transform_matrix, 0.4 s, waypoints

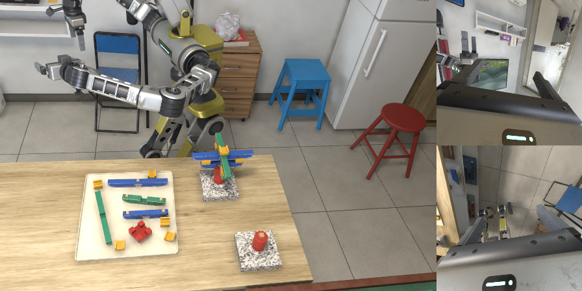R 387 -259 343, 0 0 -100, 0 -100 0, 110. L 538 11 430, 14 -96 -26, 99 11 13, 110. Base. Camera 751 1262 1204, -44 -58 -69, -84 53 10
right matrix: 1.000 0.000 0.000 0.387 0.000 -1.000 0.000 -0.259 0.000 0.000 -1.000 0.343; gripper: 0.110
left matrix: 0.094 0.986 0.139 0.538 0.275 0.108 -0.955 0.011 -0.957 0.128 -0.261 0.430; gripper: 0.110
base: 0.000 0.000 0.000

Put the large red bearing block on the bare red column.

right matrix: 1.000 0.000 0.000 0.387 0.000 -1.000 0.000 -0.258 0.000 0.000 -1.000 0.343
left matrix: -0.581 0.561 0.589 0.628 -0.510 0.313 -0.801 0.097 -0.634 -0.766 0.104 0.460
